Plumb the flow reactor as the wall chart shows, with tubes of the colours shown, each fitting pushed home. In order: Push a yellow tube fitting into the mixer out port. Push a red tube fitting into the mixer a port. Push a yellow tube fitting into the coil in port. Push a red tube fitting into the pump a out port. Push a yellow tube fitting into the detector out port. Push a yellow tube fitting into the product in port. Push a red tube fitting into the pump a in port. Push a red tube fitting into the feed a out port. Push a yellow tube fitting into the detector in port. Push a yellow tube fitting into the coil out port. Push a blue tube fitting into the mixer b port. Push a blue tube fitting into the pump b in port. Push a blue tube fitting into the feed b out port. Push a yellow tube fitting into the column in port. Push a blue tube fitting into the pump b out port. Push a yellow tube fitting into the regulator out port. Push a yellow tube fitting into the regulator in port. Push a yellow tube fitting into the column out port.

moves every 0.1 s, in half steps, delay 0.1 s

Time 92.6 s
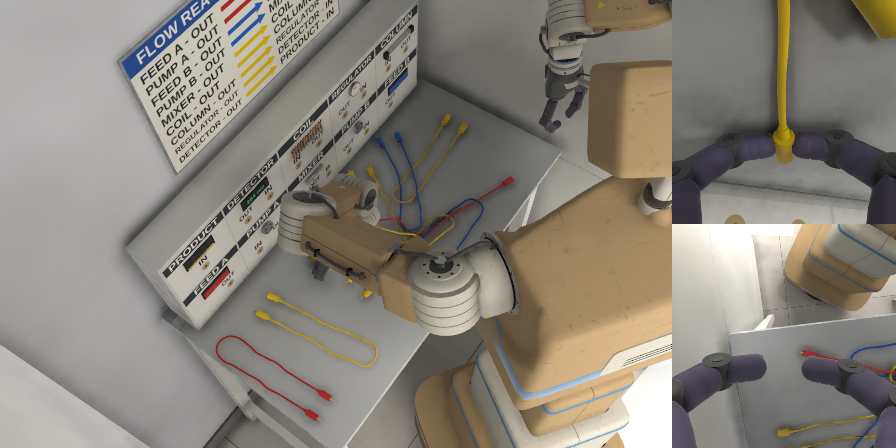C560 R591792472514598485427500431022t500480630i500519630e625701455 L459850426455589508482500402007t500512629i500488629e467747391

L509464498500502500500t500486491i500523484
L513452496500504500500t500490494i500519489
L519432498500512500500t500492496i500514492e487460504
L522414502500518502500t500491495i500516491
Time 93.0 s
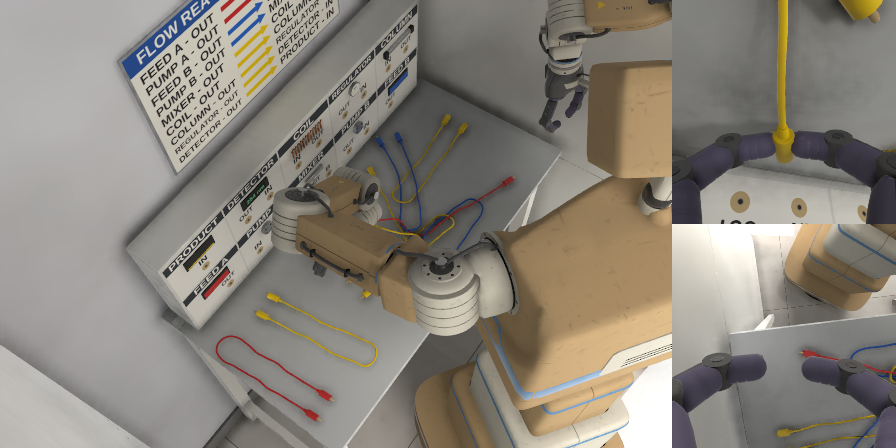C560 R591792472514598485427500431022t500480630i500519630e625701455 L461842426456589509480501402007t500512629i500488630e465744390

L528402512500524502500t500489493i500519488
L534400523500526500500t500487491i500522485e498426518
L537406538498526500500t500485489i500524482e515412536
L535412552498526502500t500483488i500527479e522424535
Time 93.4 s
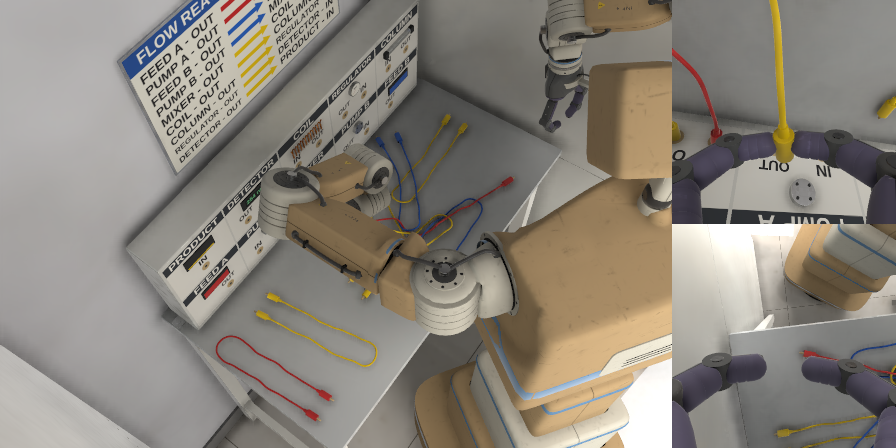C560 R591792472514598485427500431022t500480630i500519630e625701455 L466824429458589518464501407007t500512629i500488630e462731391

L524424566498524502500t500481486i500529476e519446526
L509434577500526500500t500483488i500527479e513458517
L485458579500524500500t500486490i500523483e505476505
L464480570500522500500t500489493i500519488e496498497
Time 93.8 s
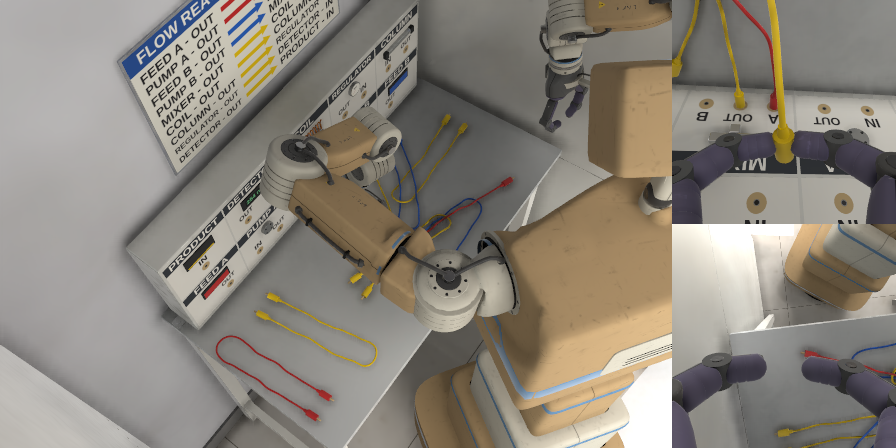C560 R591792472514598485427500431022t500480630i500519630e625701455 L470810444461589524447500415007t500512629i500488630e466718396

L459492555500516500500t500491494i500516490e494510497
L467496534t500489493i500519488
L483498515502504500500i500518488
Lt500492495i500514491
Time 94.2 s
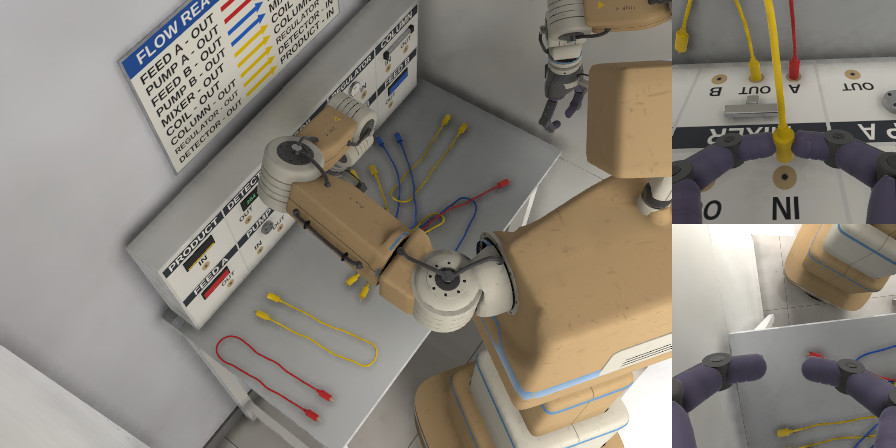C560 R591792472514598485427500431022t500480630i500519630e625701455 L462809455464589527440500420007t500512629i500488630e465718395

hold
hold
hold
hold
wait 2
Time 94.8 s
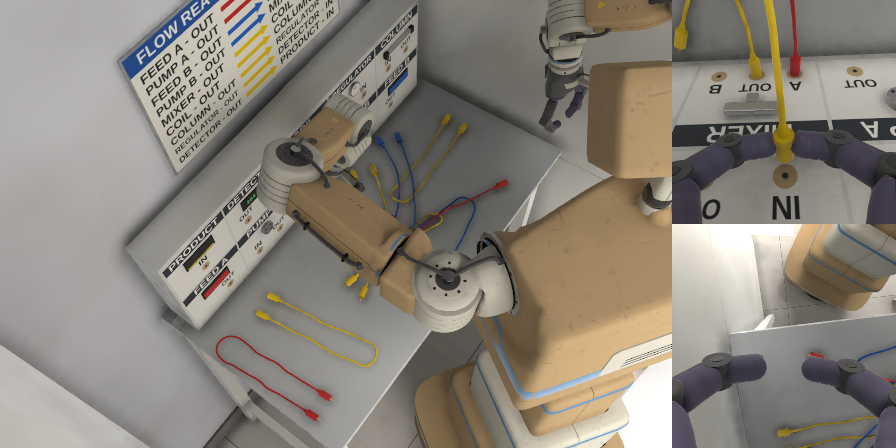C560 R591792472514598485427500431022t500480630i500519630e625701455 L462809455464589528439500421007t500512629i500488630e464718395

hold
L495492507495498495500
L485490515492498490500
L482490517
L486492511499500496500
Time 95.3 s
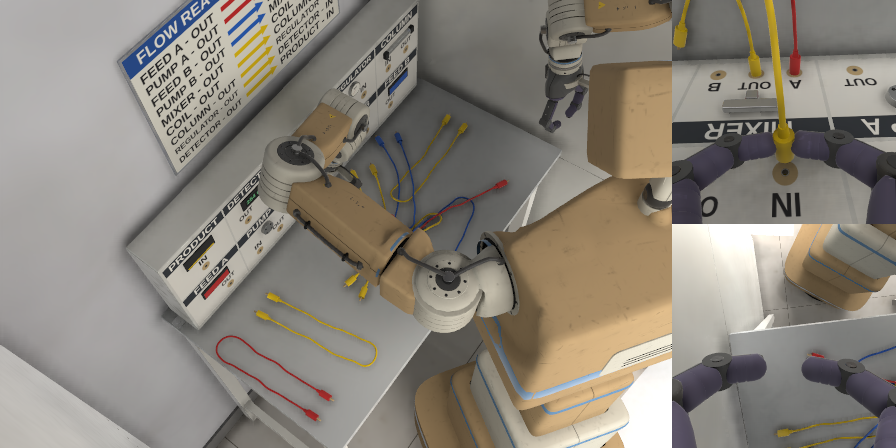C560 R591792472514598485427500431022t500480630i500519630e625701455 L460808457468591524440500420007t500512629i500488630e465718396

L488494510
L488494508500500500500
L493496505
Lt500490494i500517489
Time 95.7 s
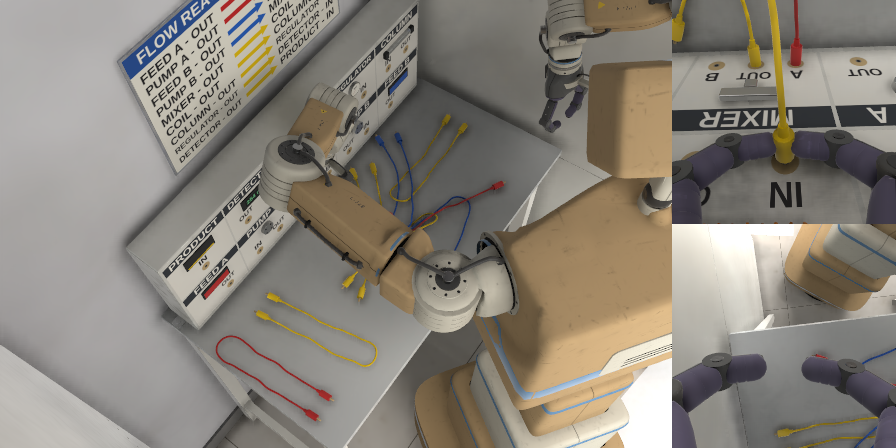C560 R591792472514598485427500431022t500480630i500519630e625701455 L457808458469592524440500420007t500512629i500488630e465718396

L498496502t500488492i500520486
Lt500486491i500523484
Lt500484489i500525481
Lt500482487i500528477
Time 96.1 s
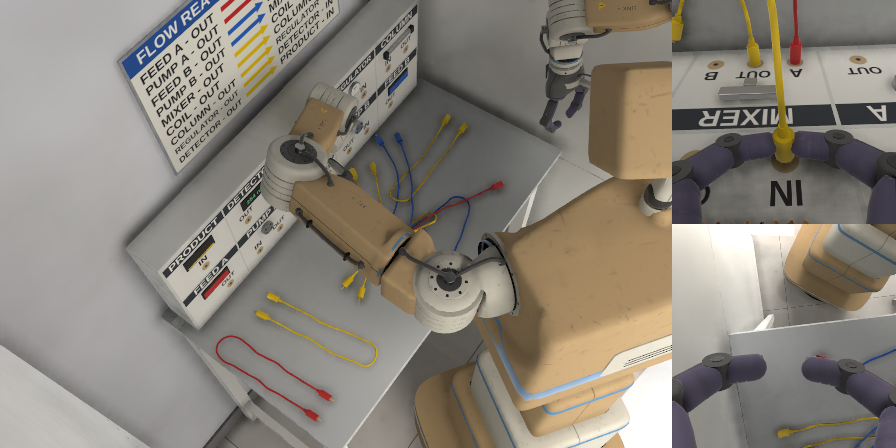C560 R591792472514598485427500431022t500480630i500519630e624702455 L457808459469592524440500420007t500512629i500488630e466718396

L495494503i500529477
L493494507
L490494508
L488494510
